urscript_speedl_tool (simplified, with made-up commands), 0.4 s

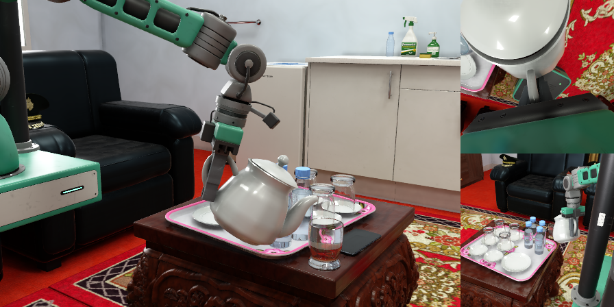R -42 288 937, -27 96 -3, 12 0 -99, 12. Camera 455, 0 22 98, 100 0 0

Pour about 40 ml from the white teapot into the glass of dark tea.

speedl(in_tool([0.010, -0.001, -0.007, 0.00, -0.32, 0.00]), a=5)
rq_move(255)
